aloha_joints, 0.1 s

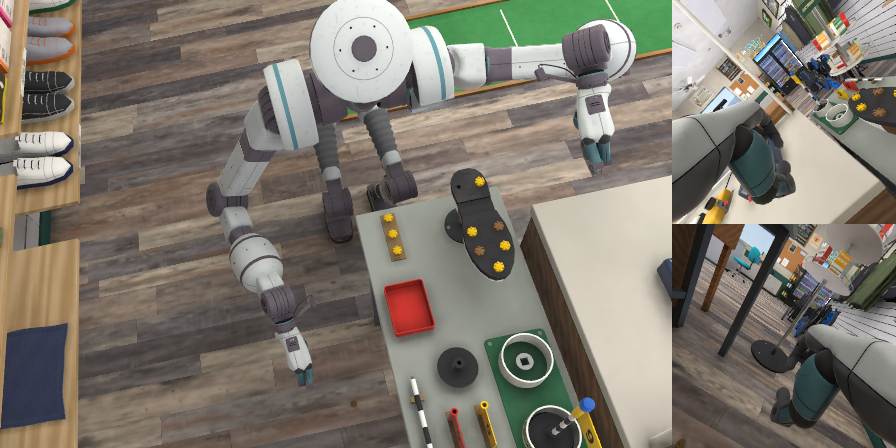R joints 35 31 -2 116 15 -47 20, 723 -343 414, 35 1 -94, 94 1 35, 20, tips 24 30 133, 25 86 135, 9 54 93. L joints 103 80 -8 127 80 -88 23, 621 414 1056, 38 10 -92, -91 23 -35, 13, tips 24 -35 133, 26 -82 135, 9 -54 93. Torso joints 132. Base. Camera 1260 -233 2255, -48 5 -88, 25 97 -8
[1.790, 1.389, -0.136, 2.216, 1.397, -1.542, 0.406, 0.11, 0.024, -0.035, 0.133, 0.026, -0.082, 0.135, 0.009, -0.054, 0.093, 0.604, 0.548, -0.027, 2.024, 0.261, -0.817, 0.341, 0.17, 0.024, 0.030, 0.133, 0.025, 0.086, 0.135, 0.009, 0.054, 0.093, 0.132, 0.000, 0.000, 0.000]

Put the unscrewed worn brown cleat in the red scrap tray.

[1.910, 1.339, -0.174, 2.194, 1.398, -1.625, 0.397, 0.11, 0.024, -0.035, 0.133, 0.026, -0.081, 0.135, 0.009, -0.054, 0.093, 0.607, 0.550, -0.017, 2.042, 0.265, -0.823, 0.339, 0.17, 0.024, 0.029, 0.133, 0.025, 0.086, 0.135, 0.008, 0.054, 0.093, 0.115, 0.000, 0.000, 0.000]
